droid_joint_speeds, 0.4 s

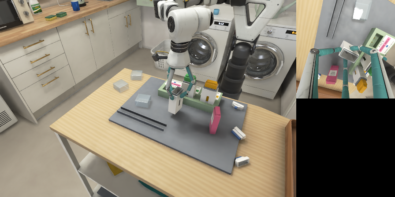R joints 87 27 -80 82 85 -97 -123, 678 -126 128, 0 0 -100, -100 5 0, 34, tips 0 -22 197, 22 11 199, -21 11 199. Torso joints 358. Base. Camera 1221 122 601, -63 -45 -64, -56 83 -3

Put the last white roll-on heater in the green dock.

[0.01, 0.08, 0.10, -0.07, -0.02, -0.09, 1.06, 0.89, 0.000, 0.000, 0.000, -0.002, 0.003, 0.000, 0.003, 0.003, 0.000, 0.000, 0.000, 0.000, 0.000]
